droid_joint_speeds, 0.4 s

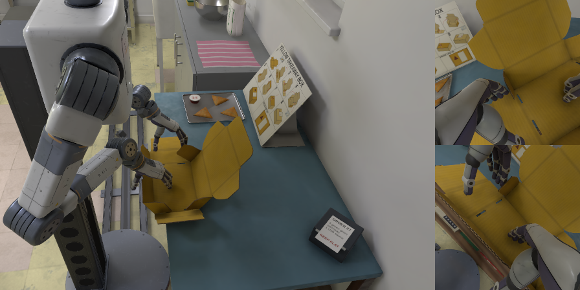R joints -30 14 -54 115 -38 -64 46, 165 7 824, -10 -3 -99, 96 25 -11, 96, tips 15 -12 123, 21 106 124, 4 106 126, -13 107 122, -27 103 103. L joints -46 22 -11 125 11 -35 22, 238 158 853, -1 -31 -95, -100 5 0, 88, tips 15 5 124, 21 -98 125, 4 -98 125, -13 -99 121, -27 -99 105. Torso joints 863. Base. Camera 196 -827 1761, 17 73 -67, 99 -15 8

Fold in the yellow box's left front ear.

[0.00, 0.00, 0.00, 0.00, 0.00, 0.00, 0.00, 0.00, 0.000, 0.000, 0.000, 0.000, 0.000, 0.000, 0.000, 0.000, 0.000, 0.000, 0.000, 0.000, 0.000, 0.000, 0.000, -0.33, 0.12, 0.30, -0.10, 0.32, 0.48, 0.16, 0.08, 0.000, 0.000, 0.000, 0.000, -0.003, -0.001, 0.000, 0.000, 0.000, 0.000, 0.000, 0.000, 0.000, 0.000, 0.000, 0.000, 0.000, 0.000, 0.000]
